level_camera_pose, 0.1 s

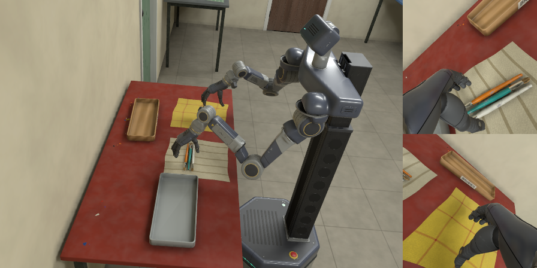R 148 1019 1643, 1 100 0, -100 1 4, 84, tips 15 -3 124, 21 94 126, 4 97 125, -12 98 122, -28 99 105. L 22 1073 1295, 21 98 0, 98 -21 -2, 80, tips 15 0 125, 21 -94 126, 4 -97 125, -13 -98 122, -28 -98 105. Base. Camera 1135, 5 60 80, 100 -8 0
R537755661501600500400501504084t500500500i500500500m500500500r500500500l500500500 L505768574521598500598479498080t500500500i500500500m500500500r500500500l500500500 B500500500

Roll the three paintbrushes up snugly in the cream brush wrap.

R529758653500600500400500504068t500507500i500490499m500488500r500489500l501492503 L508770564509600500600491497063t500490499i500509499m500512500r500512500l501508503
